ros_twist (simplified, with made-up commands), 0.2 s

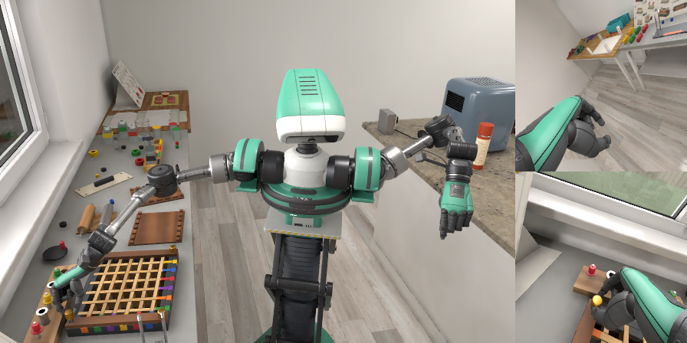R 565 -618 85, 34 10 -94, 27 -96 0, 9, tips 15 29 124, 15 63 125, 6 45 63, -10 42 56, -22 41 51. L 319 397 326, 0 0 -100, -99 16 0, 10, tips 15 -29 124, 15 -64 125, 7 -44 74, -10 -40 66, -22 -39 60. Base. Camera 1313 90 962, -88 -18 -44, -20 98 -1

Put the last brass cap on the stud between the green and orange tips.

right_twist: {linear: {x: 0.004, y: -0.007, z: -0.025}, angular: {x: 0.00, y: 0.00, z: 0.00}}
right_gripper: {position: 0.000}
right_thumb: {thumb_x: 0.000, thumb_y: 0.000, thumb_z: 0.000}
right_index: {index_x: 0.000, index_y: 0.000, index_z: 0.000}
right_middle: {middle_x: 0.000, middle_y: 0.000, middle_z: 0.000}
right_ring: {ring_x: 0.000, ring_y: 0.000, ring_z: 0.000}
right_little: {little_x: 0.000, little_y: 0.000, little_z: 0.000}
left_twist: {linear: {x: 0.000, y: 0.000, z: 0.000}, angular: {x: 0.00, y: 0.00, z: 0.00}}
left_gripper: {position: 0.010}
left_thumb: {thumb_x: 0.000, thumb_y: 0.000, thumb_z: 0.000}
left_index: {index_x: 0.000, index_y: 0.000, index_z: 0.000}
left_middle: {middle_x: 0.000, middle_y: 0.000, middle_z: 0.000}
left_ring: {ring_x: 0.000, ring_y: 0.000, ring_z: 0.000}
left_little: {little_x: 0.000, little_y: 0.000, little_z: 0.000}
cmd_vel: {linear: {x: 0.000, y: 0.000}, angular: {z: 0.00}}
